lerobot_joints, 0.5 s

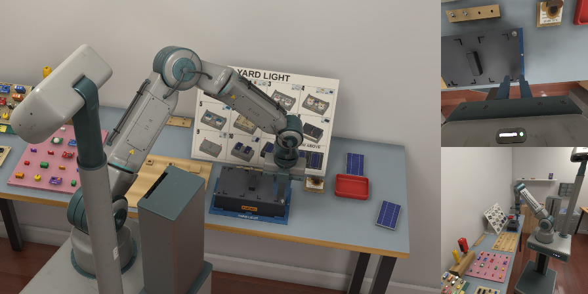R joints 95 46 -42 100 39 50 -82, -235 -432 90, 0 0 -100, -95 -31 0, 19. Torso joints 550. Base. Camera -643 791 1453, 32 -65 -69, -88 -47 3
{"j1.pos": 94.8, "j2.pos": 45.7, "j3.pos": -41.6, "j4.pos": 100.5, "j5.pos": 38.8, "j6.pos": 49.5, "j7.pos": -82.1, "grip.pos": 18, "t1.pos": 550.1, "forward.pos": 0.0, "left.pos": 0.0, "turn_left.pos": 0.0}

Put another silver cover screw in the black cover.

{"j1.pos": 82.7, "j2.pos": 48.1, "j3.pos": -42.1, "j4.pos": 95.6, "j5.pos": 39.3, "j6.pos": 52.4, "j7.pos": -68.4, "grip.pos": 19, "t1.pos": 550.7, "forward.pos": 0.0, "left.pos": 0.0, "turn_left.pos": 0.0}
